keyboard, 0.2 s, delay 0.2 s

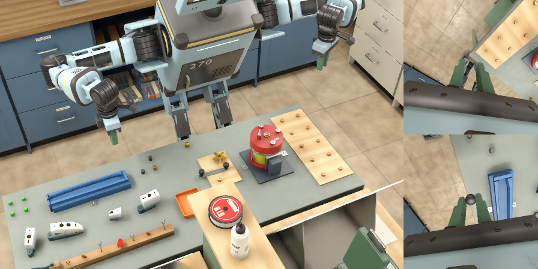R -330 1295 1269, 1 100 -1, 37 -1 -93, 20. L 420 1203 1546, 0 100 0, -63 0 -77, 23. Base. Camera 1424, -1 71 70, 100 2 0

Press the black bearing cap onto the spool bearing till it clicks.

R> d47 r6 w1 x20
